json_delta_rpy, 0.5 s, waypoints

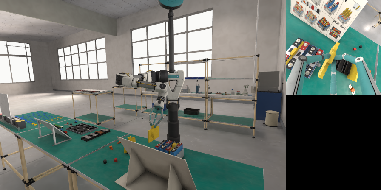R 500 -187 230, 50 -28 -82, -49 -87 0, 6, tips 0 -15 199, 5 4 198, -5 4 198. Base. Camera 1608 -115 622, -98 -12 -14, -12 99 -4

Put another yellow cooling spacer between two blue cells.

{"arm": {"position": {"x": 27.2, "y": 108.3, "z": -15.2}, "rotation": {"roll": 0.1, "pitch": 0.0, "yaw": 0.1}, "grip": 0.06, "thumb": {"thumb_x": 0.0, "thumb_y": 21.7, "thumb_z": -7.8}, "index": {"index_x": -8.5, "index_y": -17.5, "index_z": -6.5}, "middle": {"middle_x": 7.0, "middle_y": -17.0, "middle_z": -6.0}}, "base": {"forward": 0.2, "left": -0.2, "turn_left": 0.0}}
